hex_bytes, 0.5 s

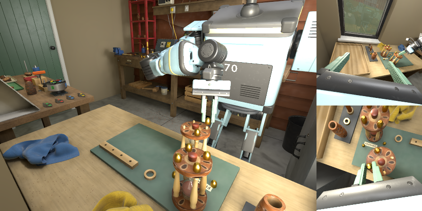R 158 259 480, -6 94 -34, -99 0 17, 18. L 638 85 345, -83 32 -46, -50 -3 87, 110. Base. Camera 1230, 0 40 91, 100 1 0

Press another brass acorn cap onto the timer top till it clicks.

7A78098D5800800800FFF800800800800800800000800800800
